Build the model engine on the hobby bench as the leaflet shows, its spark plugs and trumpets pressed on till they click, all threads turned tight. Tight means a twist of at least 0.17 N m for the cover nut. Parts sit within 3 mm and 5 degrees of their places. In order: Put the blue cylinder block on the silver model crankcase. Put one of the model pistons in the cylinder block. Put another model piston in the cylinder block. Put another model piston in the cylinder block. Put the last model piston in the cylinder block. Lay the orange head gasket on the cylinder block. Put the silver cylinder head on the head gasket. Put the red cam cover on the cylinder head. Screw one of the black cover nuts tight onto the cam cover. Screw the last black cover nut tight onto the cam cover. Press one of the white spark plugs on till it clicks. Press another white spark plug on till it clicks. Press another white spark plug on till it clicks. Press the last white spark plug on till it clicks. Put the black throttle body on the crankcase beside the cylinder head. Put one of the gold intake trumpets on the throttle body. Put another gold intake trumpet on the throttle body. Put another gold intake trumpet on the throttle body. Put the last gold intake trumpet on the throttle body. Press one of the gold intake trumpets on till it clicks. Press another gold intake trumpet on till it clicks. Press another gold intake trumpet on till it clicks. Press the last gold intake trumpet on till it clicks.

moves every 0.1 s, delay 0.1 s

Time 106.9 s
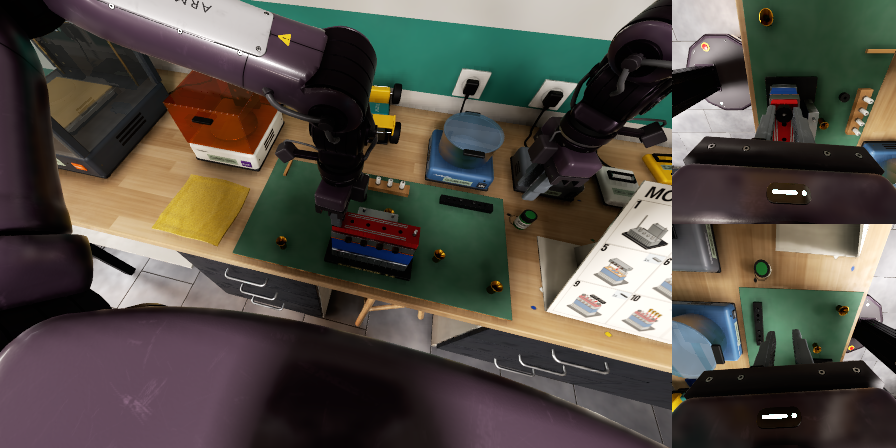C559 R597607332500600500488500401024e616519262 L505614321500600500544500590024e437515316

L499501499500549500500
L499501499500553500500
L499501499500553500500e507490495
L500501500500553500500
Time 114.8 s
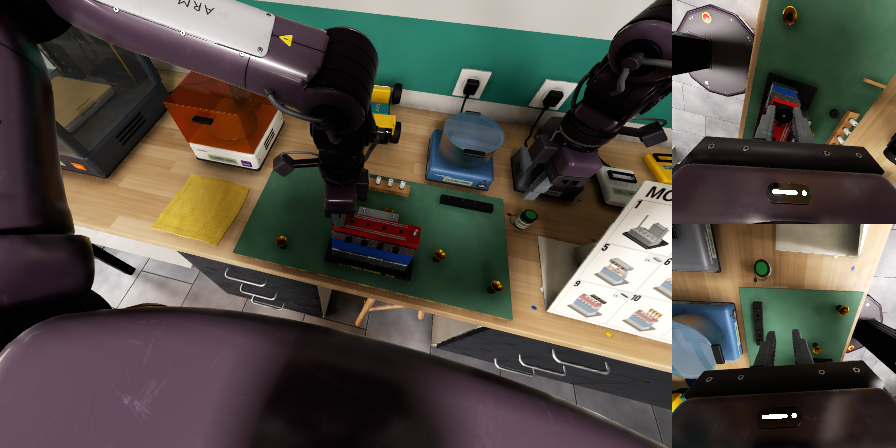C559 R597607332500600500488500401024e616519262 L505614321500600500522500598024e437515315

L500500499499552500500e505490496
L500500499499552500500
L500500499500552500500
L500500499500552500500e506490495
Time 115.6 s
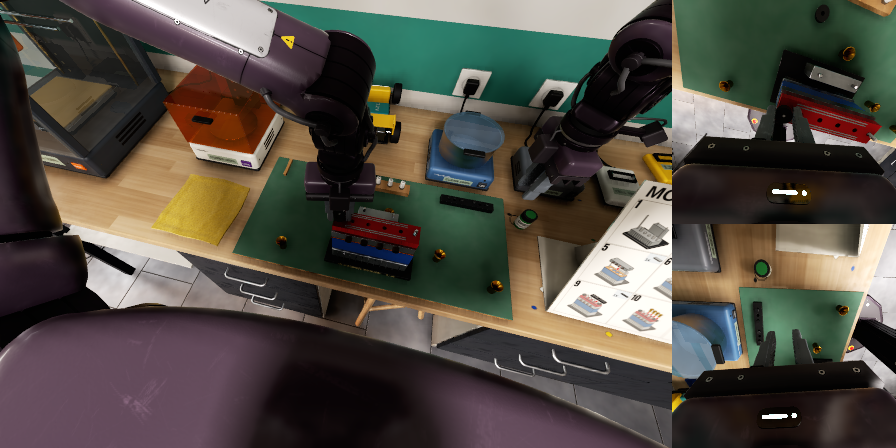C559 R597607332500600500488500401024e616519262 L505614321500600500597500477024e441506311

L500499499500552500500
L500499499500552500500
L500499499500552500500e504498499
L500499499500552500500
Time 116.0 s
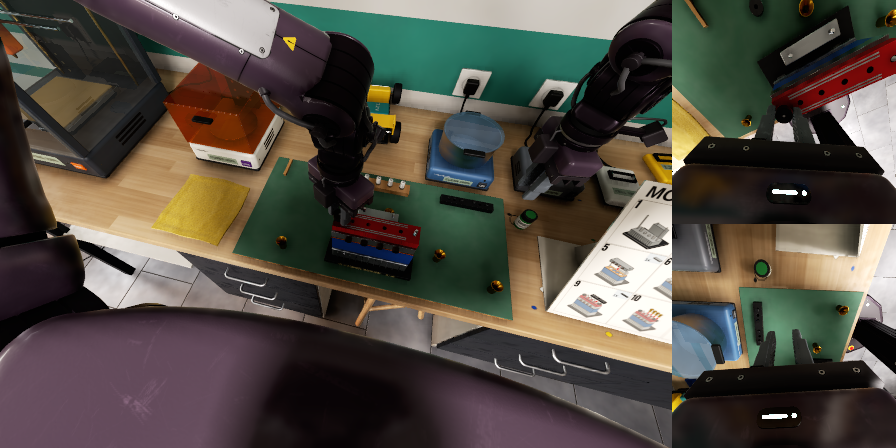C559 R597607332500600500488500401024e616519262 L505614321500600500552500415024e443503309

L500499499500552500500e502502502
L500499499500552500500
L500499499500552500500e501502502
L500499499500552500500
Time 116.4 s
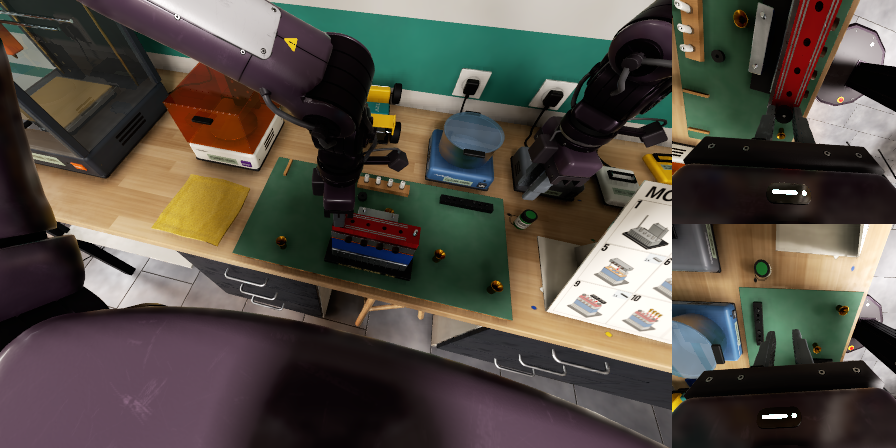C559 R597607332500600500488500401024e616519262 L505614321500600500476500403024e443503309

L500499499500552500500e501501501
L500499499500552500500e500503502
L500499499500552500500
L500499499500552500500
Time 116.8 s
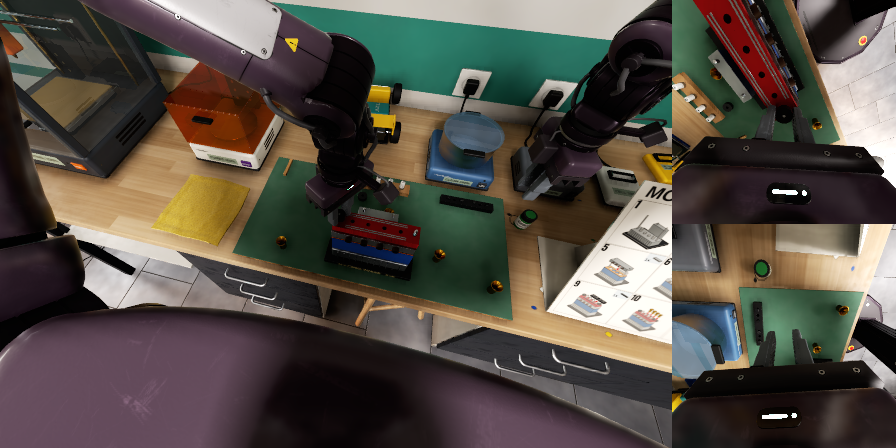C559 R597607332500600500488500401024e616519262 L505614321500600500414500449024e443502308

L500499499500547500500
L500499499500539500500
L500499499500526500500
L500499499500511500500
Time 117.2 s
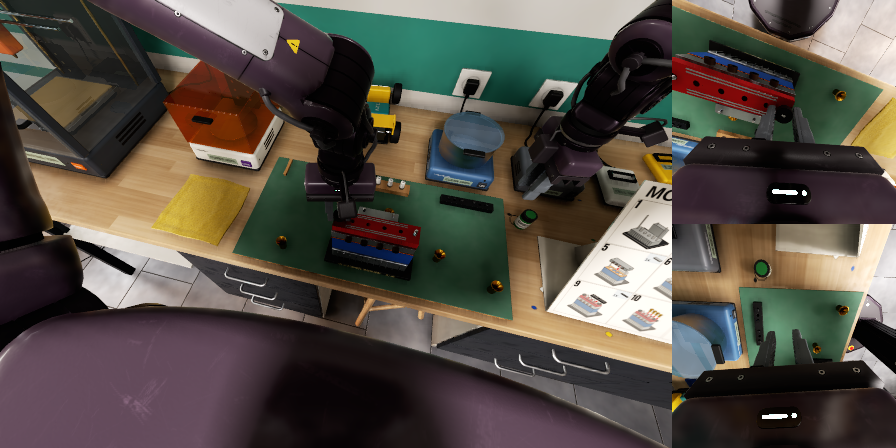C559 R597607332500600500488500401024e616519262 L505614321500600500401500511024e445499306

L500499499500503500500
hold
hold
L500499499500499500510
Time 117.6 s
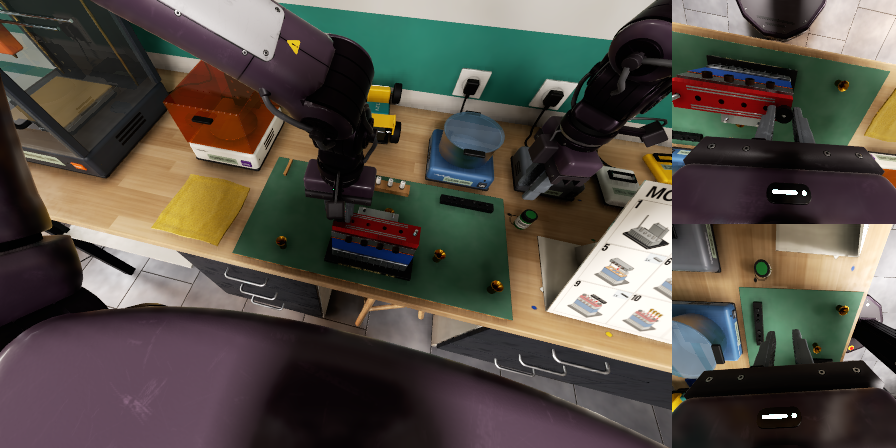C559 R597607332500600500488500401024e616519262 L505614321500600500401500517024e445499306

L500499499500499500507
hold
hold
L498499499500492500500
L498499499500480500500
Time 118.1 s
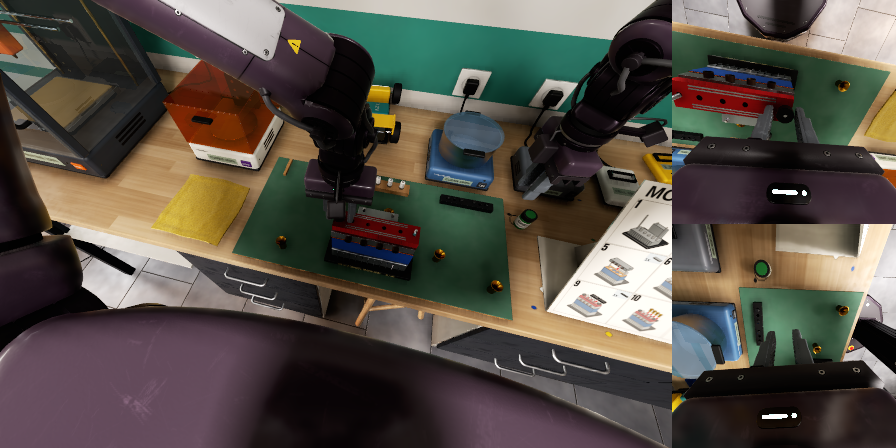C559 R597607332500600500488500401024e616519262 L505614321500600500401500515031e445499306

L499500499500467500500
L499500500500456500500
L499500500500451500500e496509507
L499500499500450500500
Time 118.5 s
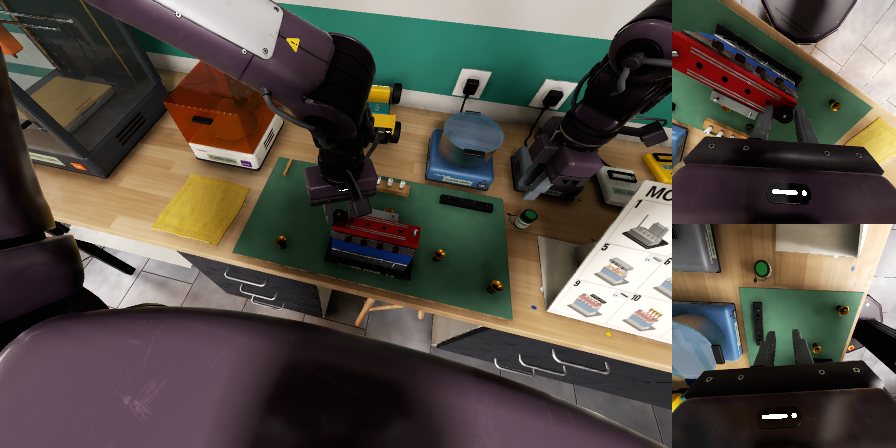C559 R597607332500600500488500401024e616519262 L505614321500600500408500461031e443503309

L499499499501449500500
L499499499501449500500
L499499499500450500500
L499500499500450499500e496510506
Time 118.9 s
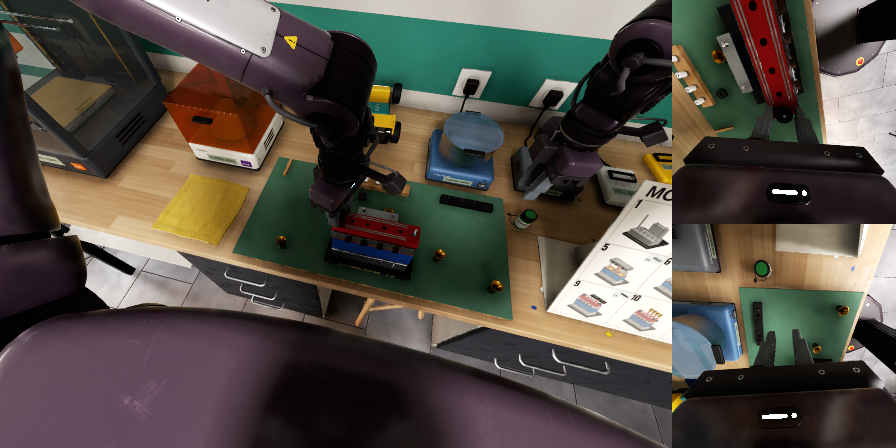C559 R597607332500600500488500401024e616519262 L505614321499600500461500408031e440508312

L499500499501449499500
L499499499500449500500
L499500499500449500500
L500500499500449500500e499509505
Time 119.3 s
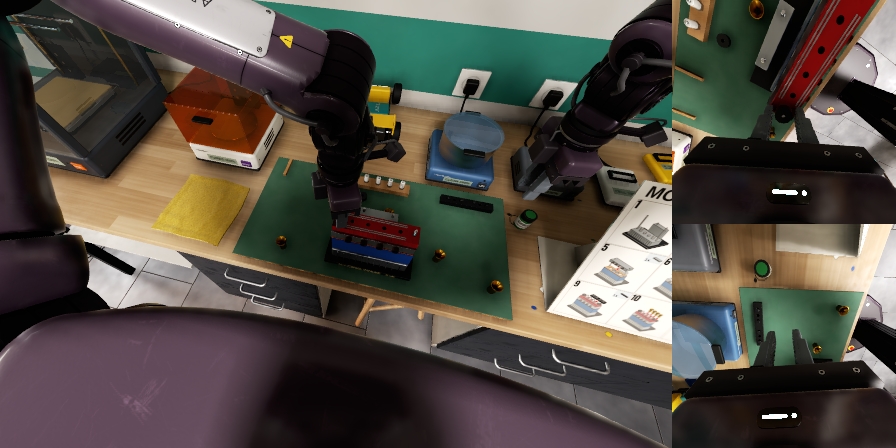C559 R597607332500600500488500401024e616519262 L505614321500600500536500407031e438512314

L500499499500449500500
L499499499500450500500
L499500499500450500500
L499500499500449500500e499509504
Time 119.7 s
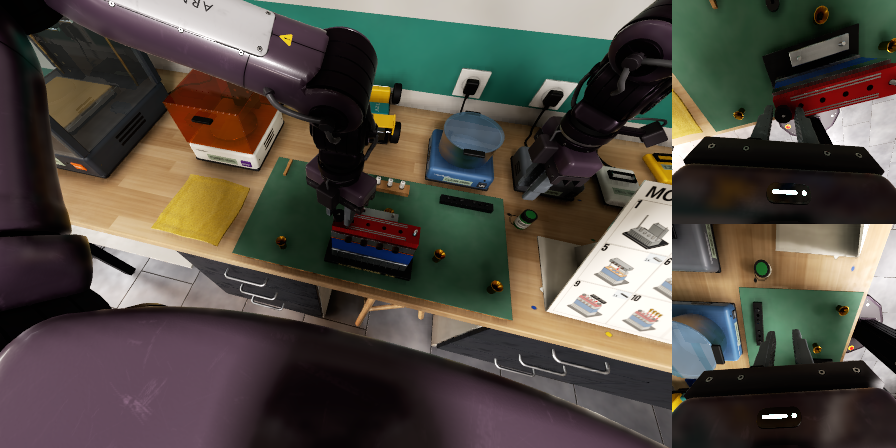C559 R597607332500600500488500401024e616519262 L505614321500600500591500458031e436517316

L499499499501449500500
L499499499501449500500
L499500499500449500500e500508504
L499500499500449500500e503498500
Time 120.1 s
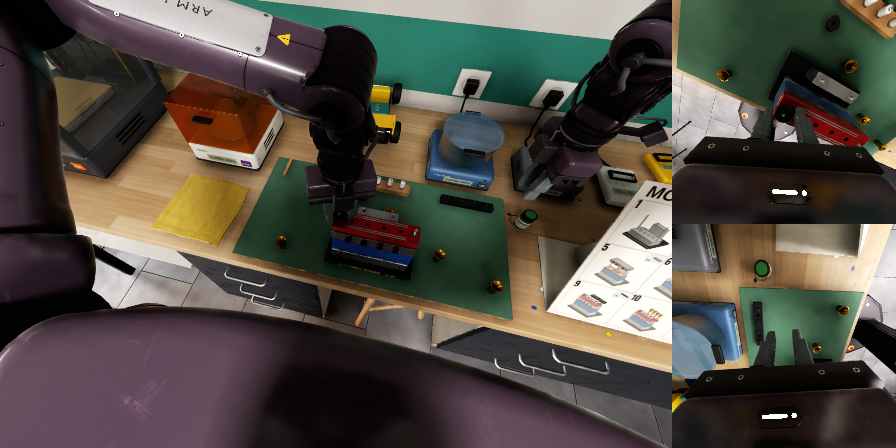C559 R597607332500600500488500401024e616519262 L505614321500600500594500534031e435520318

L499499499500450500500
L500499499500450500500e500504502
L499500499500449500500e502498500
L499500499500449500500e502496499
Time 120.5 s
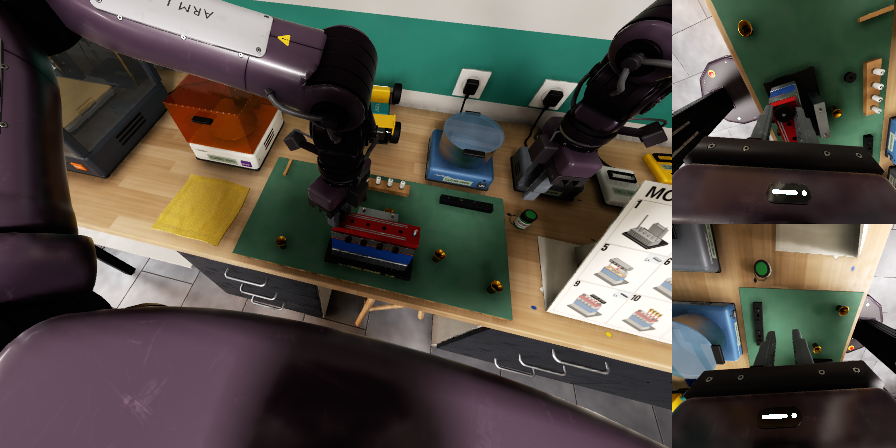C559 R597607332500600500488500401024e616519262 L506614321500600500544500590031e436519317

L499499499500449500500
L499499499500449500500e501500500
L499499499500454500500e502497499
L499499499500462500500
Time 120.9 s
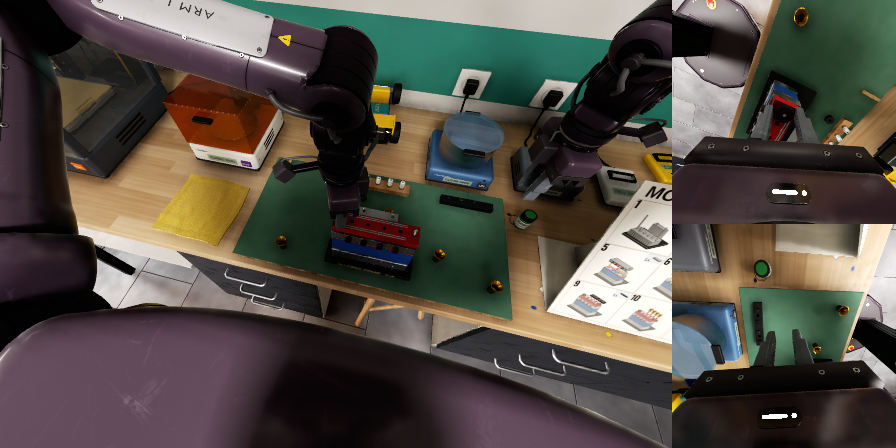C559 R597607332500600500488500401024e616519262 L505614321500600500470500595031e436519317

L499500499500474500500
L499500500500488500500e501502501
hold
hold
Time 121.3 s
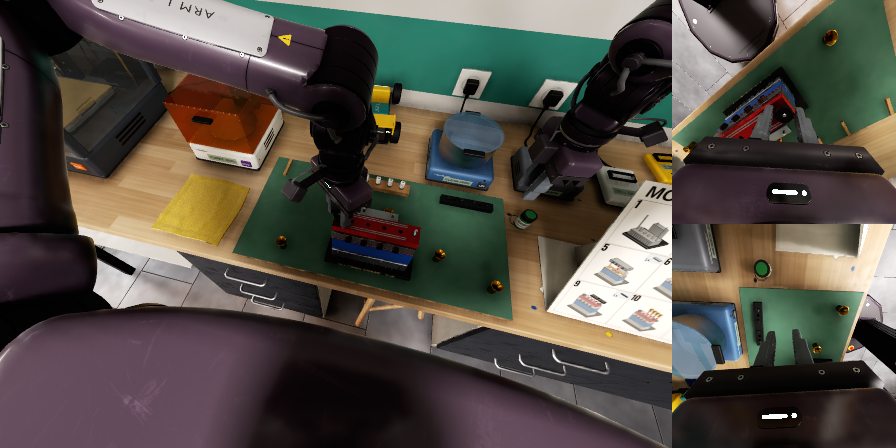C559 R597607332500600500488500401024e616519262 L505614321500600500441500581031e436520317

L499499499501500500484
hold
hold
hold
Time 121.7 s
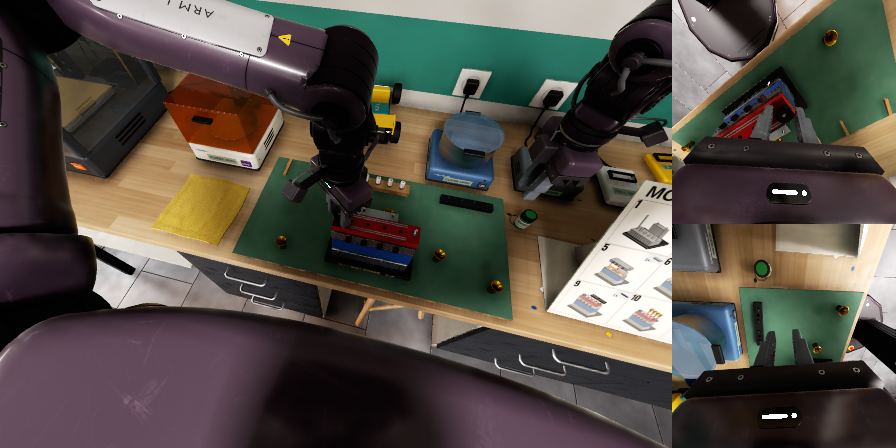C559 R597607332500600500488500401024e616519262 L505614321500600501441499581025e436520317

hold
hold
L499500499500508500500
L500500499500520500500
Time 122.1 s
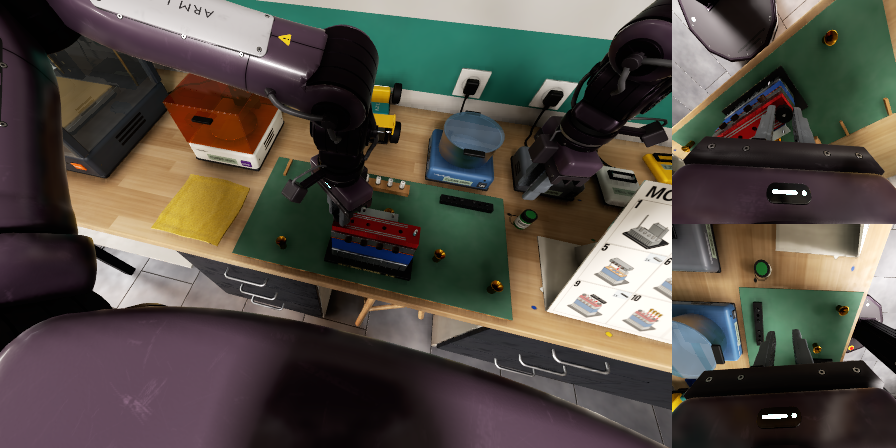C559 R597607332500600500488500401024e616519262 L505614321500600501445499584024e436519317

L499500499499533500500e503494498
L499500499499543500500
L499500499500549500500
L499500499500551500500e504491496
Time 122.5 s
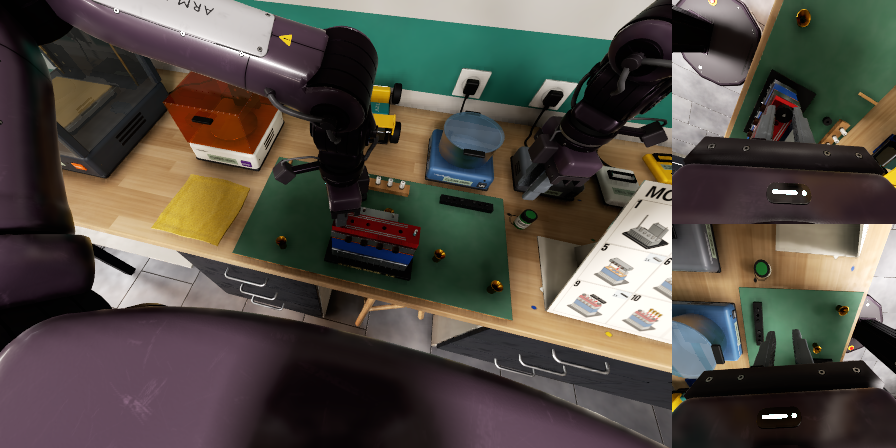C559 R597607332500600500488500401024e616519262 L505614321500600500503500600024e436517316

L499500499500551500500
L499500499500551500500e505490496
L499500499500551500500
L499500499500551500500
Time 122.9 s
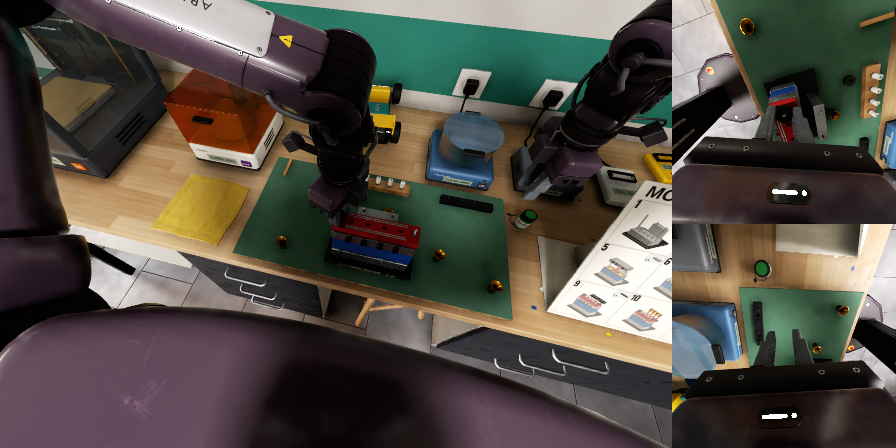C559 R597607332500600500488500401024e616519262 L505614321500600501572500569024e438512314

L500500499500550500500e507490495
L500500499500550500500
L500499499500551501500
L500499499500551501500
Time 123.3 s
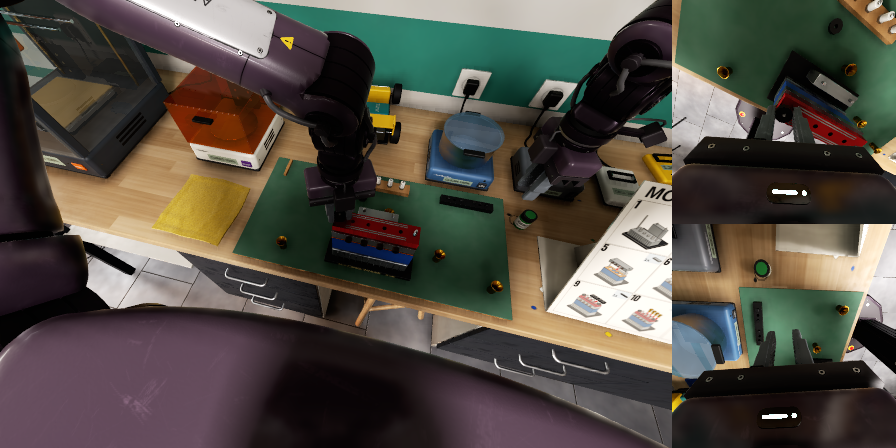C559 R597607332500600500488500401024e616519262 L505614321500600500600500500024e440508312

L500499499500551500500e508489493
L500499499500551500500
L500499499500551500500
L500499499500551500500e505497498
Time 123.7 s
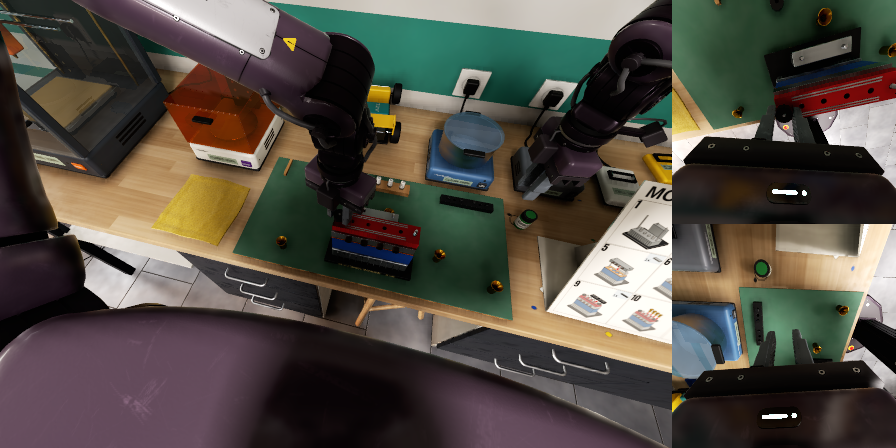C559 R597607332500600500488500401024e616519262 L505614321500600500571500430024e442503309

L500499499500551500500
L500499499500551500500e503500500
L500499499500551500500e501504503
L500499499500551500500
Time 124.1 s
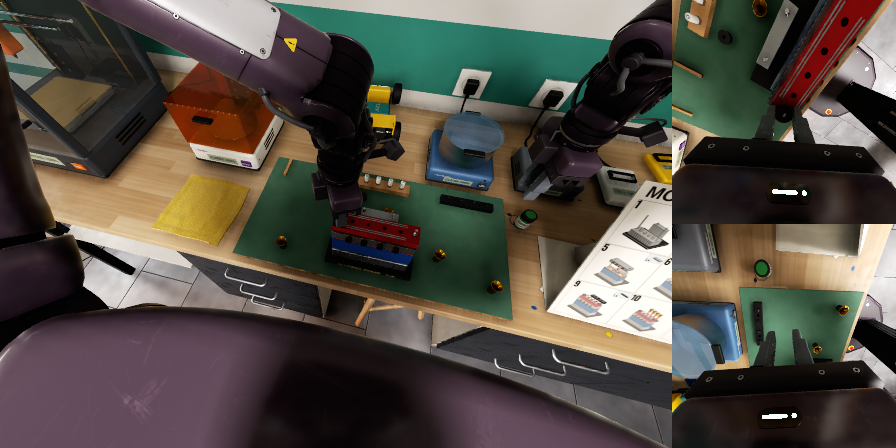C559 R597607332500600500488500401024e616519262 L505614321500600500502500400024e443503308

L500499499500550500500e501503502
L500499499500550500500
L500499499500551500500e501502502
L500499499500551500500
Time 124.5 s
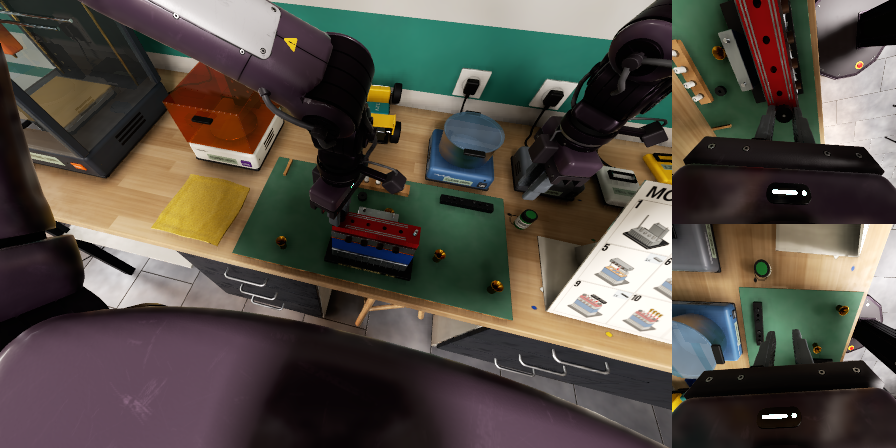C559 R597607332500600500488500401024e616519262 L505614321500600500432500427024e443503308

L500499499500551500500
L500499499500551500500
L500499499500546500500
L500499499500538500500
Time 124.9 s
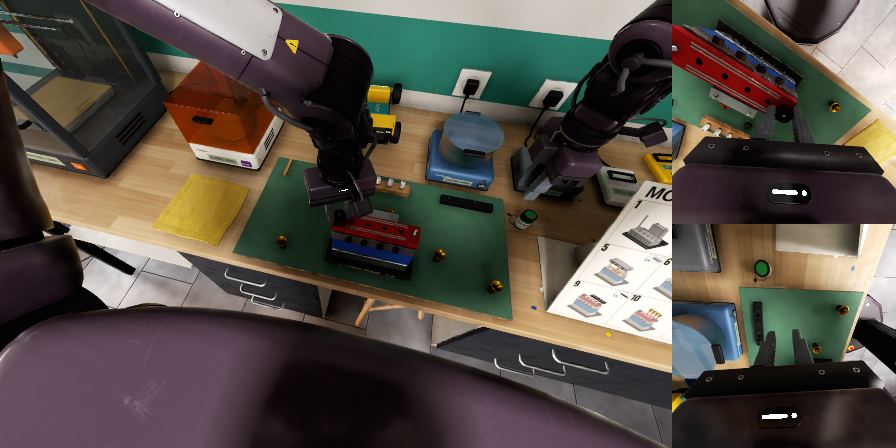C559 R597607332500600500488500401024e616519262 L505614321500600500400500492024e445500306

L500499499500526500500
L500499499500512500500
hold
hold
